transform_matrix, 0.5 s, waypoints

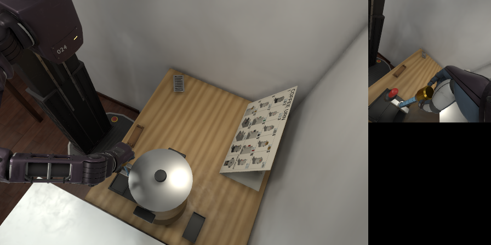R 457 -190 335, 0 0 -100, -8 100 0, 22, tips 13 15 104, 13 63 106, 5 37 62, -8 34 55, -18 34 49. Base. Camera 748 -350 1152, -21 42 -88, 85 53 5
matrix: -0.997 -0.076 0.004 0.457 -0.076 0.997 -0.004 -0.190 -0.003 -0.005 -1.000 0.335; gripper: 0.022; thumb: 0.013 0.015 0.104; index: 0.013 0.063 0.106; middle: 0.005 0.037 0.062; ring: -0.008 0.034 0.055; little: -0.018 0.034 0.049
base: 0.000 0.000 0.000

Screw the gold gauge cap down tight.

matrix: -0.591 -0.806 0.002 0.455 -0.806 0.591 0.003 -0.190 -0.004 0.000 -1.000 0.335; index: 0.013 0.064 0.106; middle: 0.005 0.037 0.061; little: -0.018 0.033 0.050
